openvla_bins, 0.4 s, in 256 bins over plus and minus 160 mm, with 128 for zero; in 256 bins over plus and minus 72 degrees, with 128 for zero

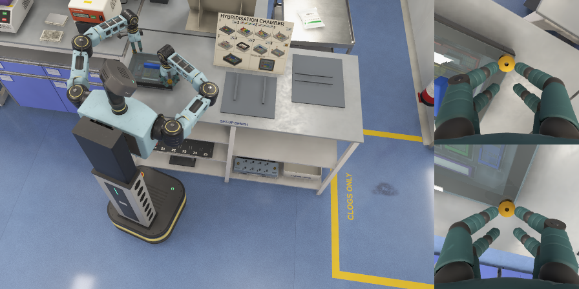R -257 -342 1971, -3 48 87, 98 -16 12, 22, tips 19 -19 131, 19 19 131, -19 18 131, -19 -19 131. L -460 -556 2082, -3 48 88, -28 -84 46, 21, tips 19 19 131, 19 -19 131, -19 -19 131, -19 18 131. Base. Camera 1660, 3 -48 -88

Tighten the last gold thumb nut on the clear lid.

136 120 133 130 87 53 50 128 128 128 128 128 128 128 128 128 128 128 128 118 122 132 130 86 53 50 128 128 128 128 128 128 128 128 128 128 128 128 128 128 128
